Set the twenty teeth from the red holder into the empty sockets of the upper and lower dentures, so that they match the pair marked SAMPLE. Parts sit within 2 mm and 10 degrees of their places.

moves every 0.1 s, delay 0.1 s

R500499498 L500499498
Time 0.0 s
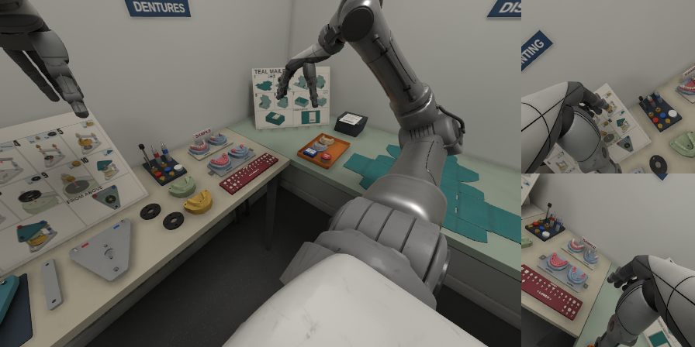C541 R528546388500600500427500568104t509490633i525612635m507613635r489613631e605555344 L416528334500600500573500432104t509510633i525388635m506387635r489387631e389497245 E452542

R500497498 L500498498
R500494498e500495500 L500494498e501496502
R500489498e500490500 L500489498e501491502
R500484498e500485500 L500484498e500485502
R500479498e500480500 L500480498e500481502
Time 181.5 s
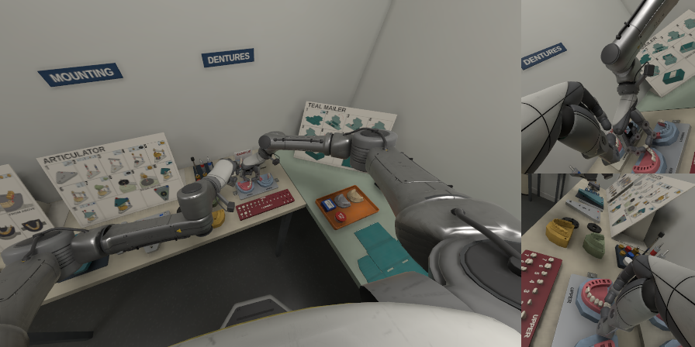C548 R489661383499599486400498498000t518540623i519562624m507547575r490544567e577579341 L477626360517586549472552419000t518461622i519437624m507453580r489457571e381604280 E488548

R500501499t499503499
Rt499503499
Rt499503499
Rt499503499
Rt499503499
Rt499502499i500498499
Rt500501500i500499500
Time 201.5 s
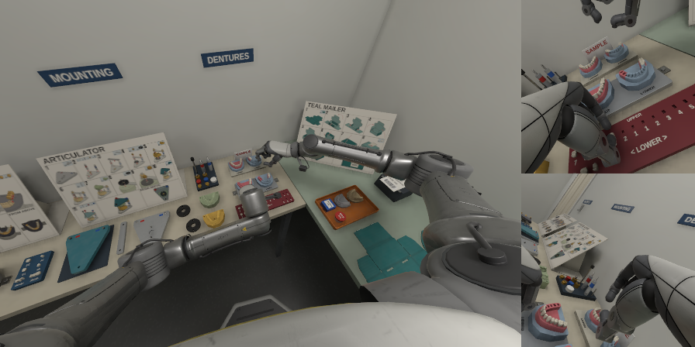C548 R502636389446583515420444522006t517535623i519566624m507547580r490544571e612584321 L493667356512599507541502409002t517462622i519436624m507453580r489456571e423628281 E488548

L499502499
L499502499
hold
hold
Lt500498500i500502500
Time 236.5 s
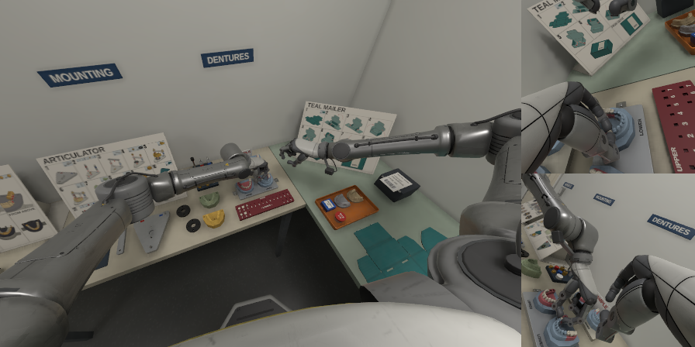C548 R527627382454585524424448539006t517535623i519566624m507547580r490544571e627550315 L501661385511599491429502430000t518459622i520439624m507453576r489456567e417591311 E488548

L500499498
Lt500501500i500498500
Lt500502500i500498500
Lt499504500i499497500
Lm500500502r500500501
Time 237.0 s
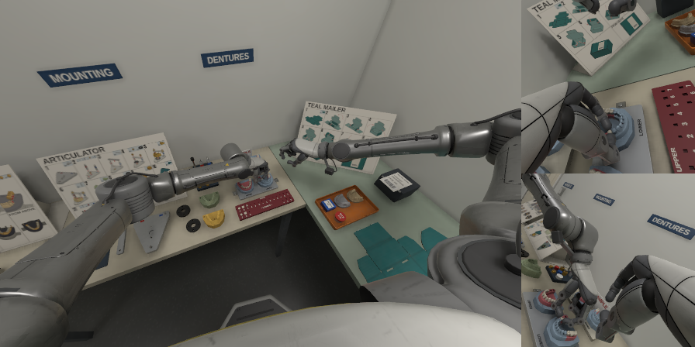C548 R527627382454585524424448539006t517535623i519566624m507547580r490544571e627550315 L502661385511599491429502430001t518462622i519436624m507453576r489456567e417592311 E488548

Lm500500503r500500503
Lr500500503
L499496498m500500502r500500503
L499491498500499500500e499493503
L496488493500494500500
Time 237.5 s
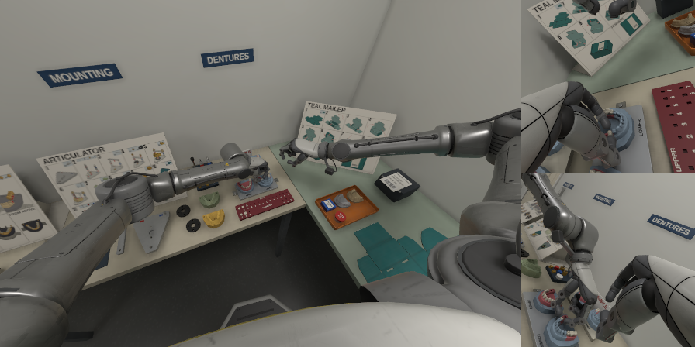C548 R527627382454585524424448539006t517535623i519566624m507547580r490544571e627550315 L501660385511599491429502429004t517464622i519435624m507453579r489456571e416590311 E488548

L492488483500485500500
L486492469500476500500
L479495457500468500500m499500501
L475498449500464500500
L474500445500462500500
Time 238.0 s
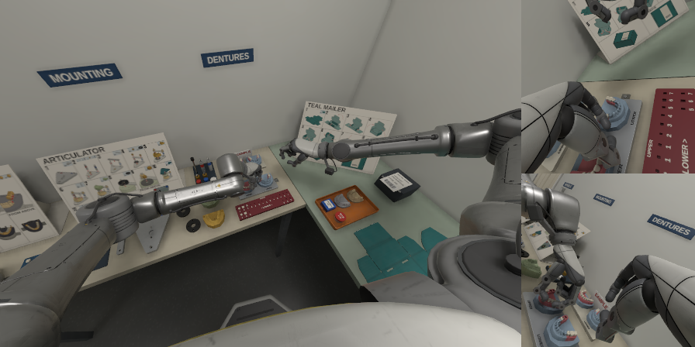C548 R527627382454585524424448539006t517535623i519566624m507547580r490544571e627550315 L493656369514599497467502405004t517464622i519435624m507453580r489456571e403605297 E488548

L474502445500462500500
L474504446500462501500
L478509452500464501500e511535464
L483517462500468501500e516530471
L489520475499477501500
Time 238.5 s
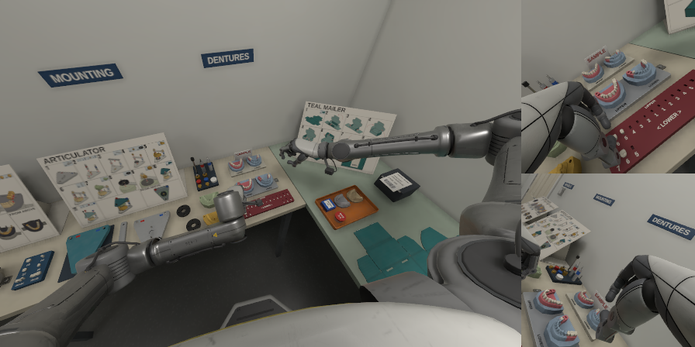C548 R527627382454585524424448539006t517535623i519566624m507547580r490544571e627550315 L481660345514599507532503405004t517464622i519434624m506453580r489456571e404626276 E488548

L494518487499488501500
L498511496499496501500
hold
hold
hold
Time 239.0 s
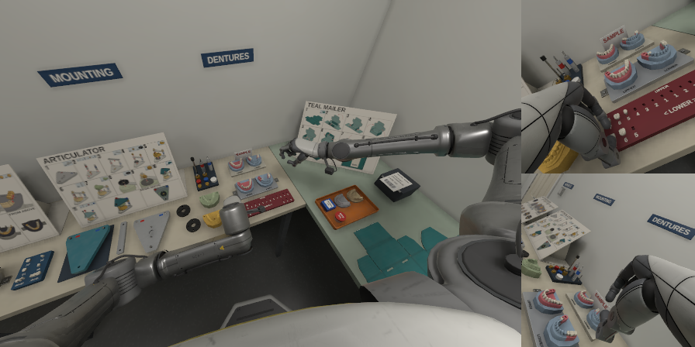C548 R527627382454585524424448539006t517535623i519566624m507547580r490544571e627550315 L479665342512599507542502409004t517464622i519434624m506453580r489456571e407629272 E488548

L500503498
L499507499
L499507499
L499505499
L500504499
hold
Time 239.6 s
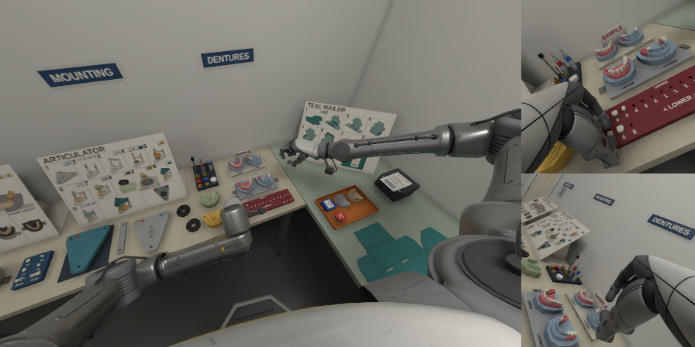C548 R527627382454585524424448539006t517535623i519566624m507547580r490544571e627550315 L479668342512599507542502409004t517464622i519435624m506453580r489456571e407630271 E488548

hold
L499501498t500499500i500501500
Lt501495500i500505500
hold
Lt501496500i500504500
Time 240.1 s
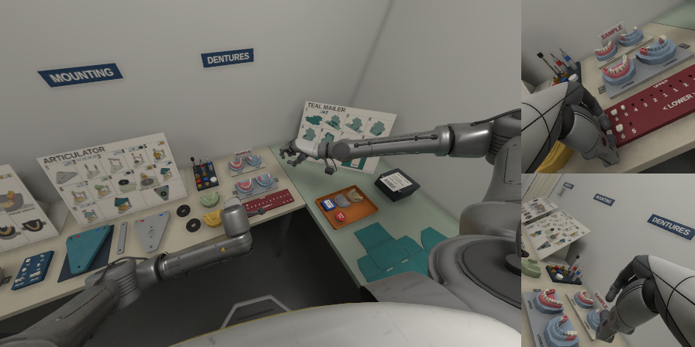C548 R527627382454585524424448539006t517535623i519566624m507547580r490544571e627550315 L479668342512599508542502409000t518460622i519438623m506454580r489456571e407630271 E488548

Lt501495500i501504500
Lt500499500i500501500m500499500
Lt500498499i500502499m500499498r500500498
Lm500500497r500500497
Lt500497499i500503499m500500497r500500497
Lm500500497r500499497
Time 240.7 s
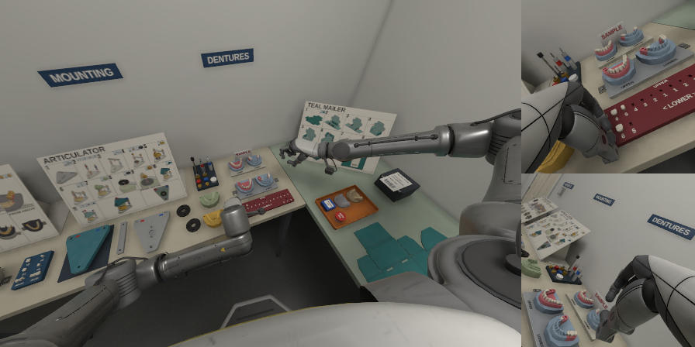C548 R527627382454585524424448539006t517535623i519566624m507547580r490544571e627550315 L479669342512599507542502409000t518459622i519439623m507453578r489456569e407630271 E488548

hold
L499500499
L499499499
L500497499
L500496499
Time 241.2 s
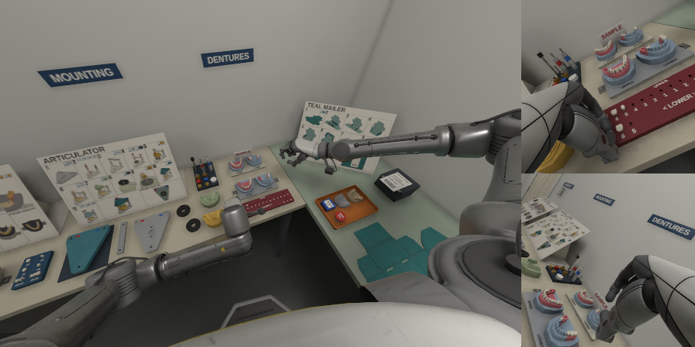C548 R527627382454585524424448539006t517535623i519566624m507547580r490544571e627550315 L479668342512599507542502409000t518459622i519439623m507453575r489455567e407630271 E488548

L499495499
L499495499
hold
hold
hold
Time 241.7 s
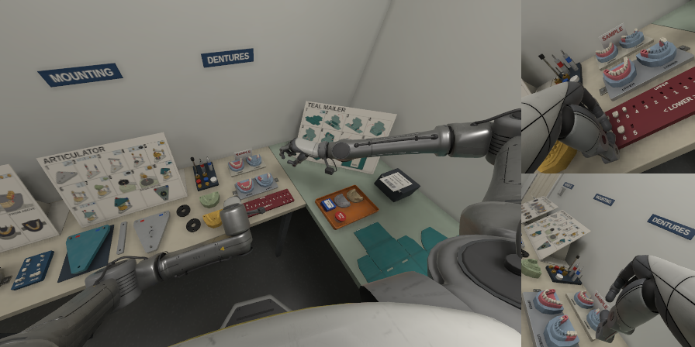C548 R527627382454585524424448539006t517535623i519566624m507547580r490544571e627550315 L479667342512599507542502409000t518459622i519439623m507453575r489455567e407630271 E488548

L500499498
L501498496
L501498495
L501499494
L501501495e500498502
L500503498t500498499i500502499m500500499
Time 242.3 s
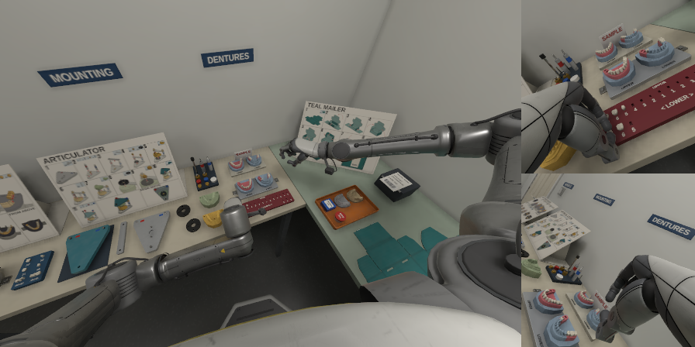C548 R527627382454585524424448539006t517535623i519566624m507547580r490544571e627550315 L480667340512599507542502409000t518459622i519439623m507453575r489455566e407630271 E488548

Lt500499500i500501500m500500499
Lt500501500i500499500m500500501
Lm500500501
Lt500501500i500499500
Lt500501500i500499500
Lt499503500i499496500
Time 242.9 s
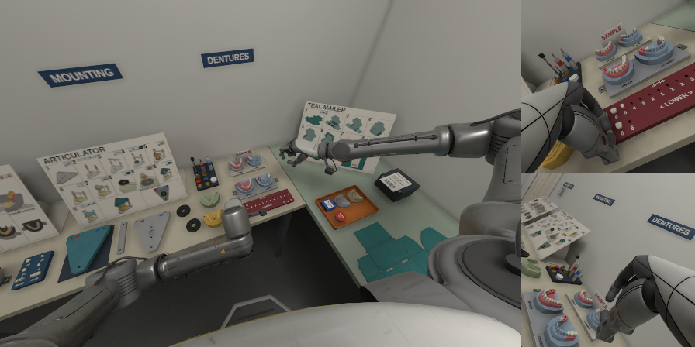C548 R527627382454585524424448539006t517535623i519566624m507547580r490544571e627550315 L480668340512599507542502409000t518460622i519438624m507453576r489455566e407630271 E488548

Lt499504500
Lm500500501r500500501
Lm500500502r500501503
Lm500500502r500501504
Lm500500502
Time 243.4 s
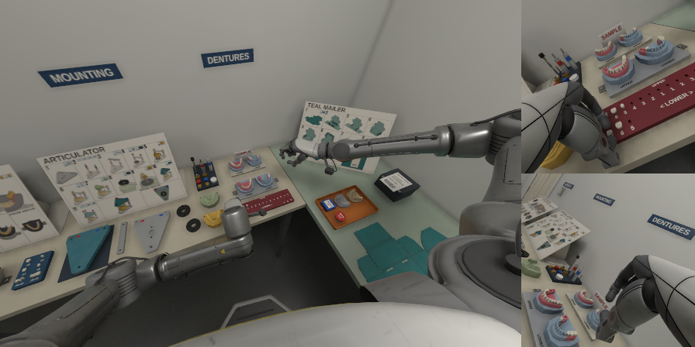C548 R527627382454585524424448539006t517535623i519566624m507547580r490544571e627550315 L480668340512599507542502409005t517464622i518434624m507453577r489456569e407630271 E488548

Lm500500502
Lm500500502r500500501
Lm500500502
hold
L500500499
L500501499t500498500i500502500
Lt501495500i501505500
hold
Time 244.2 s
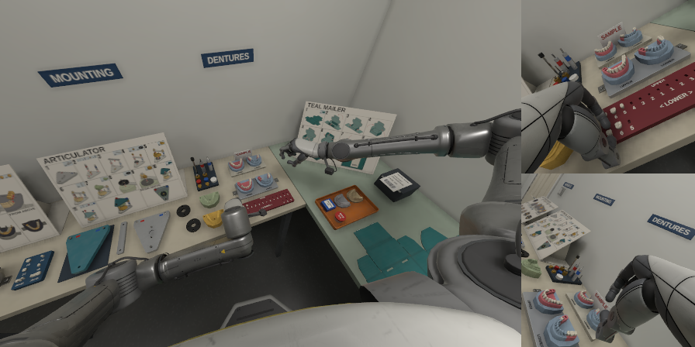C548 R527627382454585524424448539006t517535623i519566624m507547580r490544571e627550315 L480668340512599507542502409003t517463622i518435624m507453580r489456571e407630271 E488548

Lt501495500i501505500
Lt500499500i500501500
Lt500498499i500502498m500500499r500500499
Lm500500497r500500497
Lt500497499i500504499
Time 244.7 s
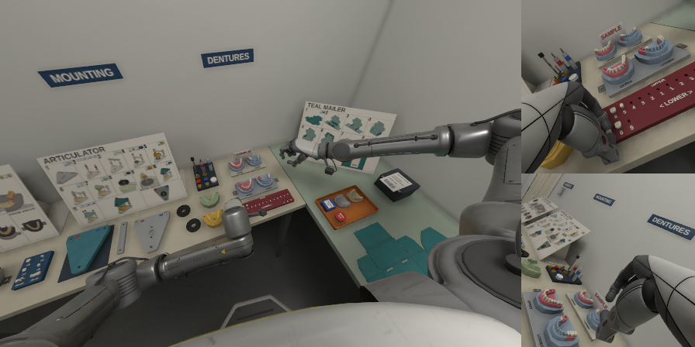C548 R527627382454585524424448539006t517535623i519566624m507547580r490544571e627550315 L480668340512599507542502409000t518460622i519438624m507453579r489456571e407630271 E488548

Lt500497499m500500497r500500497
hold
hold
hold
L500498499
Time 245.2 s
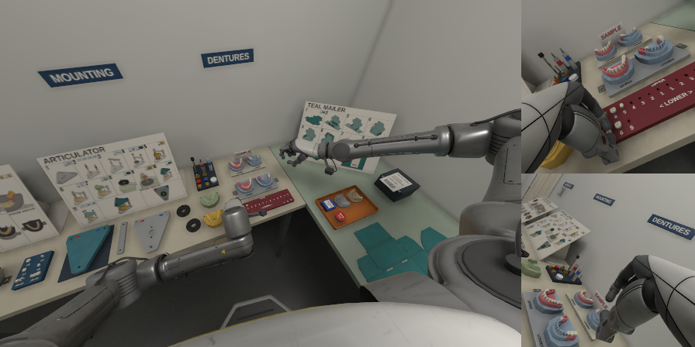C548 R527627382454585524424448539006t517535623i519566624m507547580r490544571e627550315 L480668340512599507542502409000t518460622i519439624m507453576r489456567e407630271 E488548

L500496499
L499494499
hold
hold
hold
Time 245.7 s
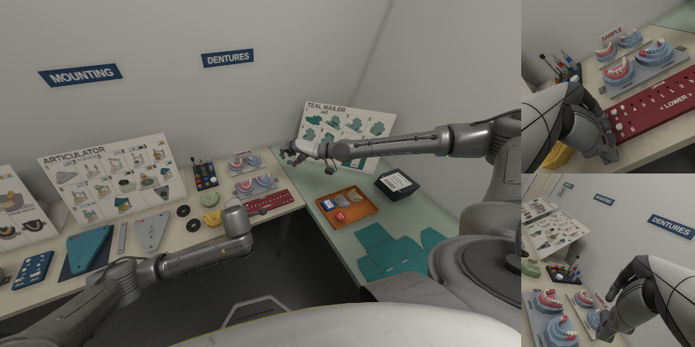C548 R527627382454585524424448539006t517535623i519566624m507547580r490544571e627550315 L480667340512599507542502409000t518460622i519439624m507453576r489456567e407630271 E488548

L500494498
L500488500500501500500
L502481505500506500500
L504478512500512500500
L507481523500520500500e486477525
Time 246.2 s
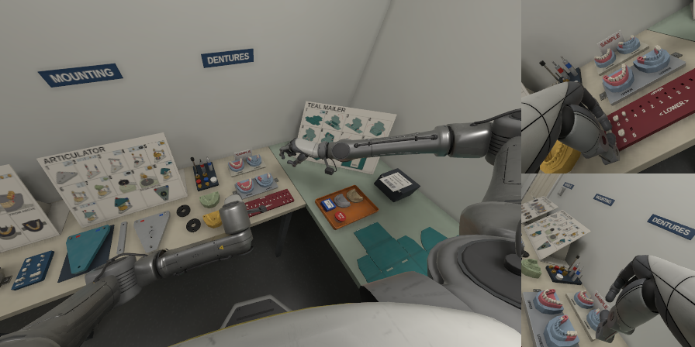C548 R527627382454585524424448539006t517535623i519566624m507547580r490544571e627550315 L481660343513599506534502406000t518460622i519439624m507453576r489456567e406627275 E488548

L510488531500526500500e483471530
L512494537500529500500
L513497541500530499500
L515498543500531499500
L516498544500531499500
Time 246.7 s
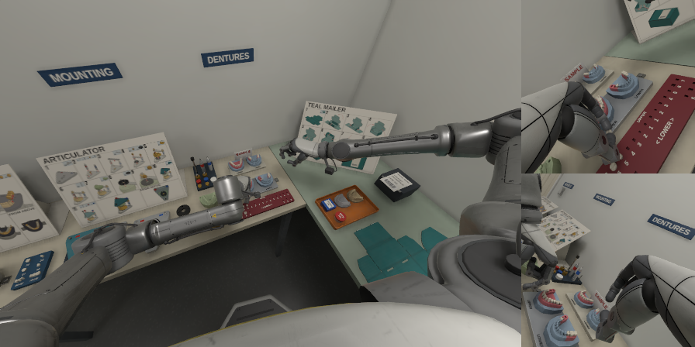C548 R527627382454585524424448539006t517535623i519566624m507547580r490544571e627550315 L489657362513599498483501402000t518460622i519439624m507453576r489456567e402611291 E488548

L515498544501531499500e508459537
L514498543501530498500
L513498540500530498500
L512498535500529498500
L509497528501524499500
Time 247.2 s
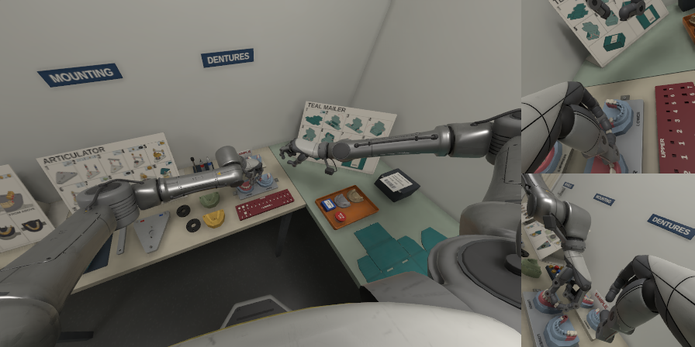C548 R527627382454585524424448540006t517535623i519566624m507547580r490544571e627550315 L497658383510599491433500426000t518460622i519439624m507453576r489456567e411588310 E488548

L506497520501517499500
L503500509501509499500
L500504502501504499500
L499505499
hold
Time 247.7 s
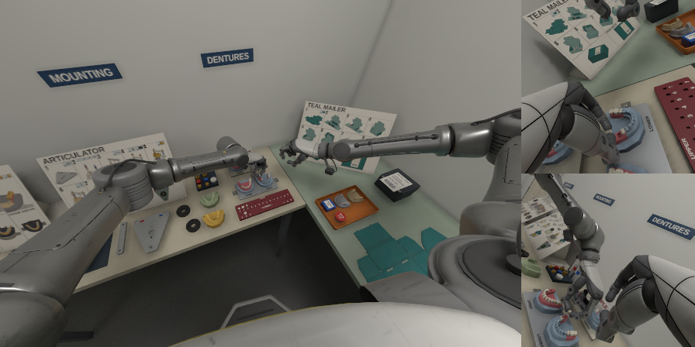C548 R527627382454585524424448539006t517535623i519566624m507547580r490544571e627549315 L499659389510599490421502438000t518460622i519439624m507453576r489456567e418584315 E488548

hold
hold
L499501498
L499504498
L499505498
L499503498
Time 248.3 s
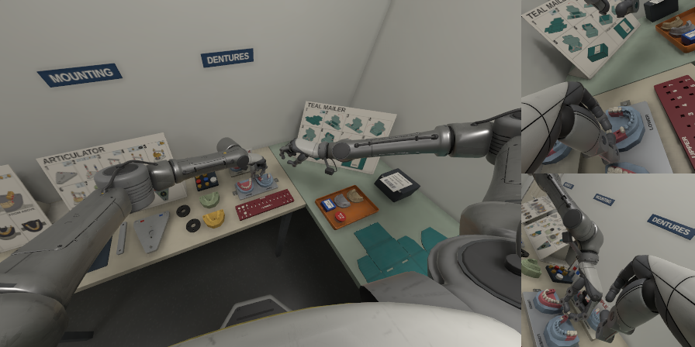C548 R527627382454585524424448539006t517535623i519566624m507547580r490544571e627550315 L499660389510599490421502438000t518460622i519439624m507453576r489456567e419585314 E488548

L499502498
L500501498
L500501498
hold
hold
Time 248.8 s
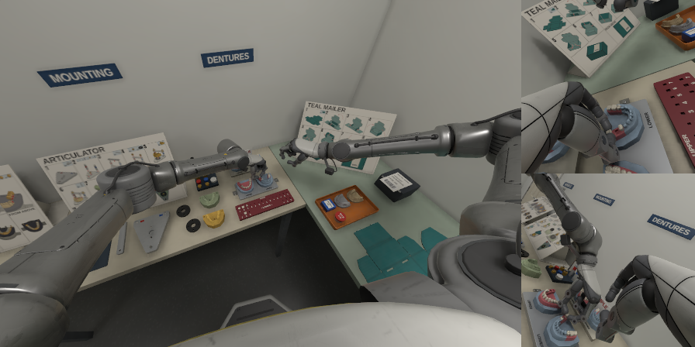C548 R527627382454585524424448539006t517535623i519566624m507547580r490544571e627550315 L499662389510599490421502438000t518460622i519439624m507453576r489456567e420586314 E488548

Lt500498500
Lt500499500i500501500
Lt500501500i500499500
hold
Lt500501500i500498500
Lt500501500
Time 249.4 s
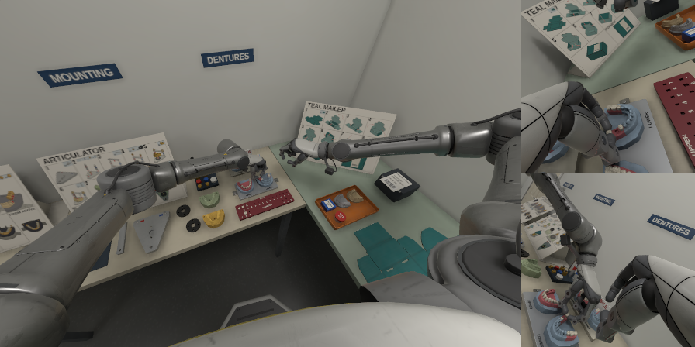C548 R527627382454585524424448539006t517535623i519566624m507547580r490544571e627550315 L499662389510599490421502438000t518461622i519439624m507453576r489456567e420586314 E488548

Lt499504500i499496500
Lt499505500
hold
hold
Lt500500501m500500501r500500501
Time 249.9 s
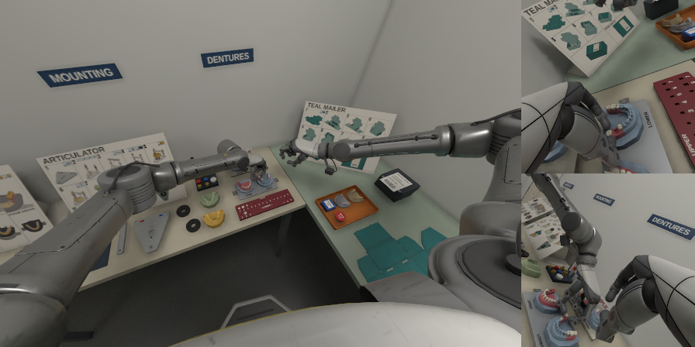C548 R527627382454585524424448539006t517535623i519566624m507547580r490544571e627550315 L499662389510599490421502438005t517465622i518434624m507453576r489456567e420586314 E488548

hold
Lm500500501r500500501
hold
hold
L499494498t500500499
L498488496500498500500
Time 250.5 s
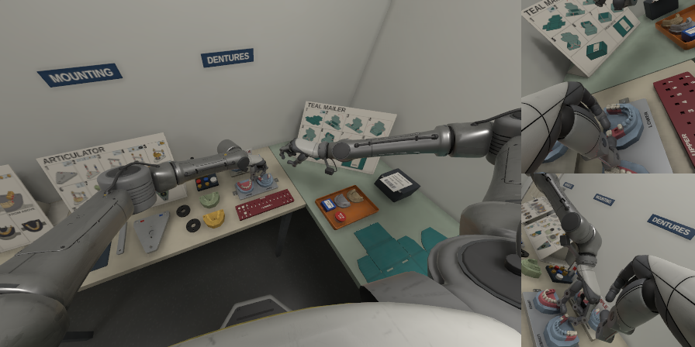C548 R527627382454585524424448539006t517535623i519566624m507547580r490544571e627550315 L499662389510599490421502438005t517465623i518434624m507453577r489456568e419585314 E488548

L495486488500489501500m500500502r500500501
L491488476500479501500r500500502
L489493462500470500500m500500502r500500503
L486497453500465499500m500499502
L484499447501461499500
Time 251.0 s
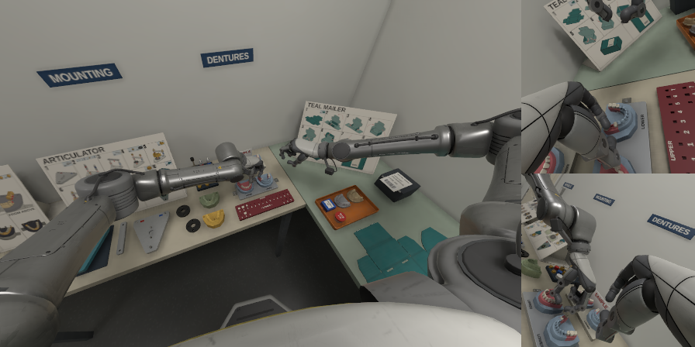C548 R527627382454585524424448539006t517535623i519566624m507547580r490544571e627550314 L495657378512599493447501415005t517465622i518434624m507454579r489456571e404595304 E488548

L482500444501459500500
L483502443500459500500e501547461
L483505444500459500500e510543465
L486512453500462501500e519539470
L489519464499467501500e524534474
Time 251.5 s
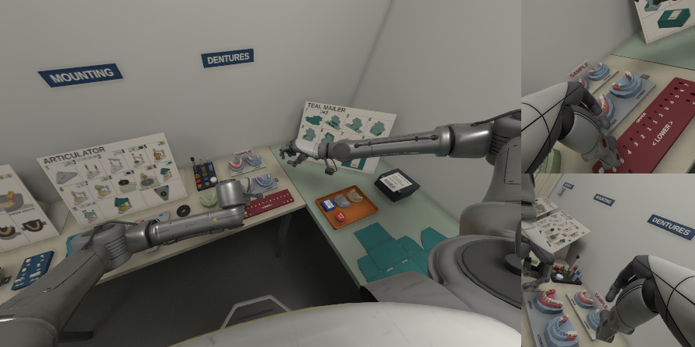C548 R527627382454585524424448539006t517535623i519566624m507547580r490544571e627550315 L486657351515599505517502401005t517465622i518434624m507453580r489456571e403619284 E488548

L494519478499479501500
L497516490499491502500
L499509496499497502500
L500503498
L500500499500500500500
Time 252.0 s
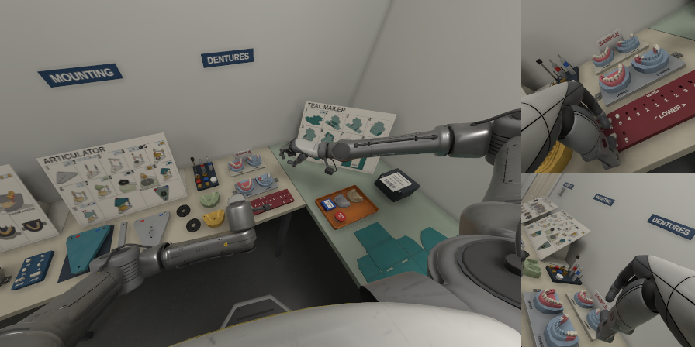C548 R527627382454585524424448539006t517535623i519566624m507547580r490544571e627550315 L484665343512599507542502409005t517465622i518434624m507453580r489456571e409626278 E488548

L499499499
hold
L499502499
L499506500
L499508500
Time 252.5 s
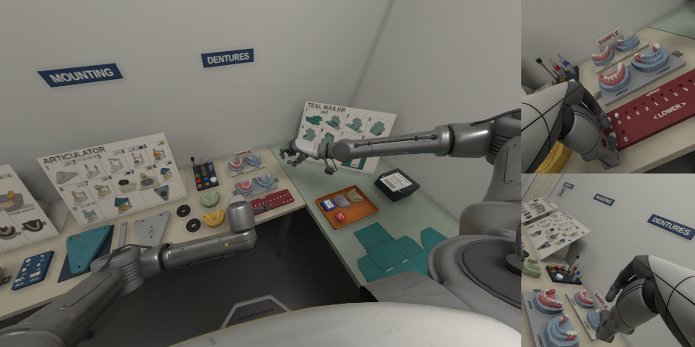C548 R527627382454585524424448539006t517535623i519566624m507547580r490544571e627550315 L484666343512599507542502409005t517465622i518434624m507453580r489456571e409626278 E488548

L499506499
L500504498
L500502498
L499501499
hold
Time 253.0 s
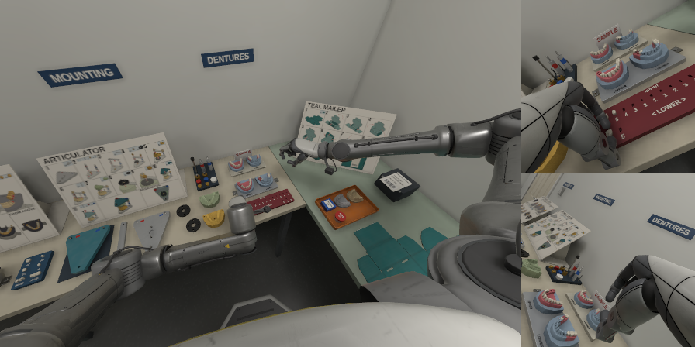C548 R527627382454585524424448539006t517535623i519566624m507547580r490544571e627550315 L484669344512599507542502409005t517465622i518434623m507453580r489456571e409627277 E488548

Lt500496500i500504500
hold
Lt501496500i501504500
Lt501496501i501504501
Lt500499501i500504501
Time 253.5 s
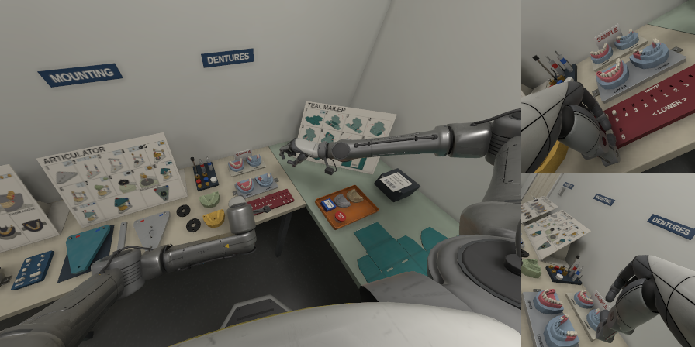C548 R527627382454585524424448539006t517535623i519566624m507547580r490544571e627550315 L483669344512599507542502409000t518461622i519439624m507453580r489456571e409627277 E488548

Lt500498499i500501499m499500499r500500499
Li500501498m500500497r500500497
Lt501495498i501504498m500500496
Lr500500497
Lm500500497r500499497
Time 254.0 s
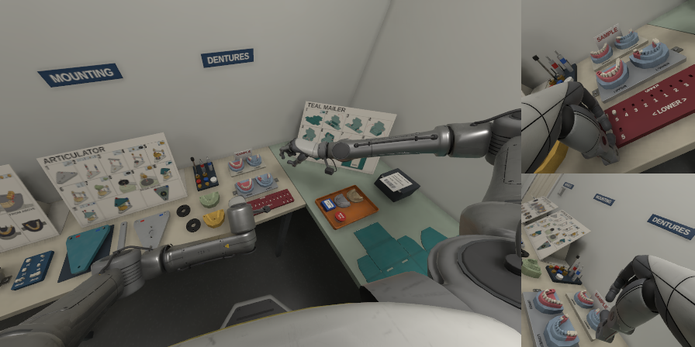C548 R527627382454585524424448539006t517535623i519566624m507547580r490544571e627550315 L483669344512599507542502409000t518460622i520440623m507453576r489456568e409627277 E488548

hold
hold
hold
L500499498
L500497498
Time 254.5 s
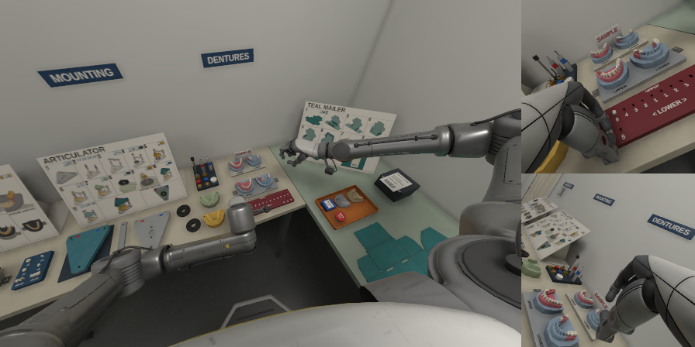C548 R527627382454585524424448539006t517535623i519566624m507547580r490544571e627550315 L483668344512599507542502409000t518460622i520440624m507452574r489455566e409627277 E488548

L499496499
L499495499
L499495499
hold
hold
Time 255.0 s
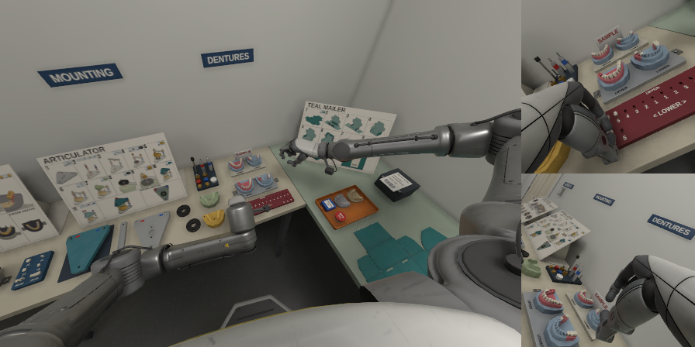C548 R527627382454585524424448539006t517535623i519566624m507547580r490544571e627550315 L483667343512599507542502409000t518460622i520440624m507452574r489455566e409627277 E488548

hold
L500498498
L501498496
L501498494e500499502
L501500493
L501501495
L501502498t500497500i500503499
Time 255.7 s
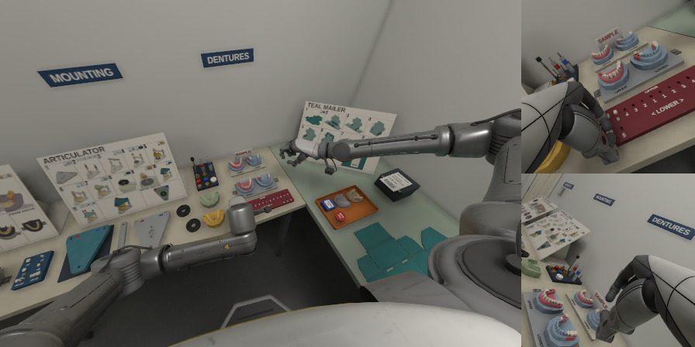C548 R527627382454585524424448539006t517535623i519566624m507547580r490544571e627550315 L484667342512599507542502409000t518460622i520440624m507452574r489455566e409627277 E488548

Lt500499500i500501500
L499500499t500501500i500499500
hold
Lt500501500
Lt500501500i500499500
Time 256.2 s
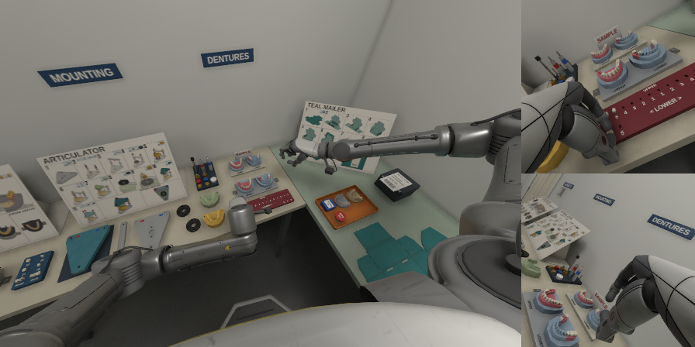C548 R527627382454585524424448539006t517535623i519566624m507547580r490544571e627550315 L484667342512599507542502409000t518461622i519438624m507452574r489455566e409627277 E488548

Lt500503500i500497500
Lt499504500i499496500
Lt500502500m500500501r500500501
Lt500501500m500500503r500501503
Lm500501504r500501504
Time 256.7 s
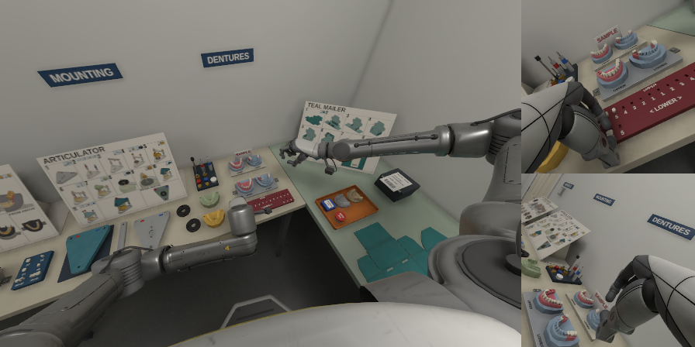C548 R527627382454585524424448539006t517535623i519566624m507547580r490544571e627550315 L484667341512599507542502409005t517464622i519434624m507453575r489455566e409627277 E488548

Lm500501504r500501504
Lm500500502
Lm500499502
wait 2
L500500499
L500501499t500498500i500502500
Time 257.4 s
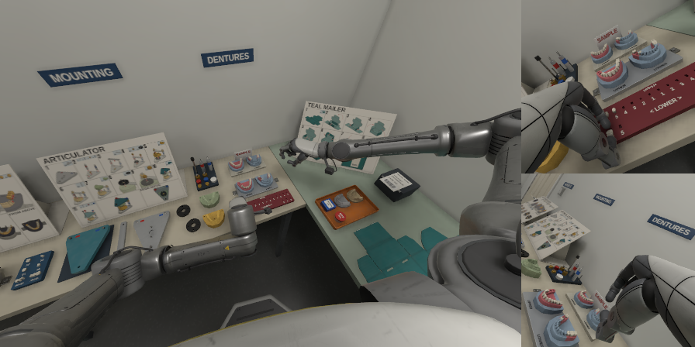C548 R527627382454585524424448539006t517535623i519566624m507547580r490544571e627550315 L484667341512599507542502409005t517464622i518434624m507453580r489457571e409627277 E488548

Lt501495500i501506500
hold
Lt501495500i501506500
Lt500498499i500502498
Lt500498499i500503498m500500498r500500498
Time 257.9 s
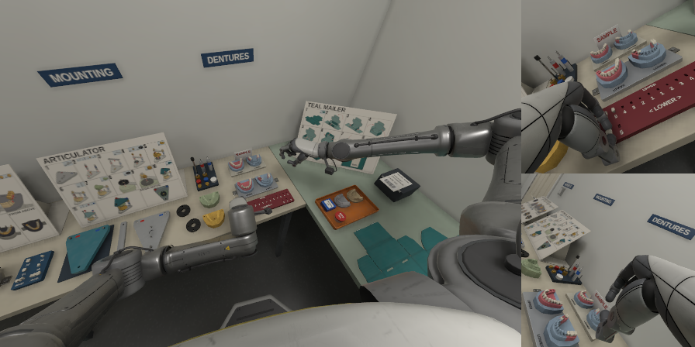C548 R527627382454585524424448539006t517535623i519566624m507547580r490544571e627550315 L484668342512599507542502409000t518461623i519438625m507453580r489457571e409627277 E488548

Lm500500497r500500497
Li500502499m500500496
Lr500499498
hold
hold
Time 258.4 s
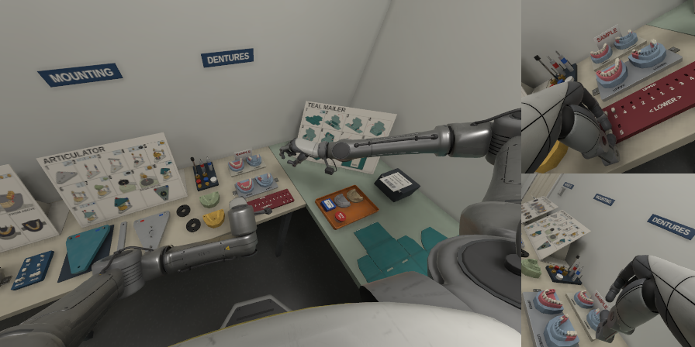C548 R527627382454585524424448539006t517535623i519566624m507547580r490544571e627550315 L484668342512599507542502409000t518461622i519438624m507452576r489456568e409627277 E488548

hold
L499498498
L499496498
L499494499
hold
L500498499
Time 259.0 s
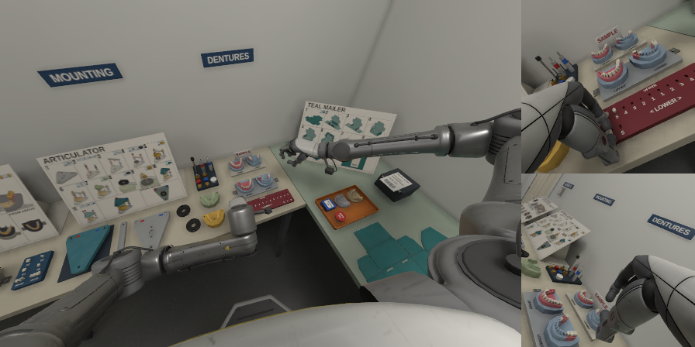C548 R527627382454585524424448539006t517535623i519566624m507547580r490544571e627550315 L484666341512599507542502409000t518461622i519438624m507453576r489456567e409627277 E488548

hold
hold
L500494499
L500488500500501500500
L501481505500506500500
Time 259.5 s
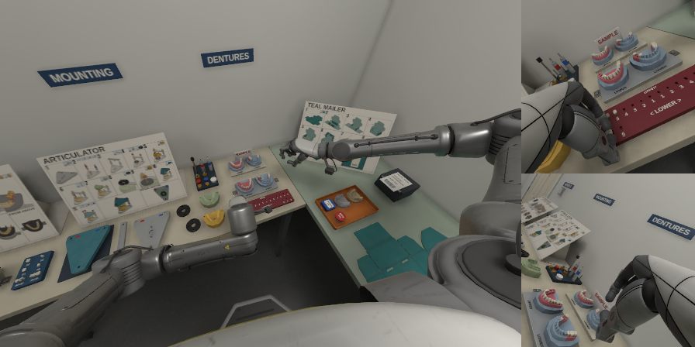C548 R527627382454585524424448539006t517535623i519566624m507547580r490544571e627550315 L485664341512599507541502409000t518461622i519438624m507453576r489456567e409626278 E488548

L503478512500512500500e490483517
L506481521500519500500e485475523
L509488528500525500500e484472524
L510494535500528499500e486470525
L512497538500529499500e490469526
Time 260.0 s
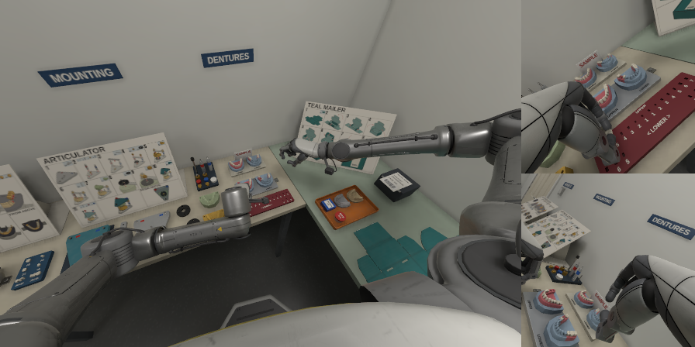C548 R527627382454585524424448539006t517535623i519566624m507547580r490544571e627550315 L489657354513599502506501400000t518461622i519438624m507453576r489456567e403614289 E488548

L512498540500530499500e495467527
L513499541501530499500e501466529
L512498541501530499500
L512498540500529499500
L511498537500529498500
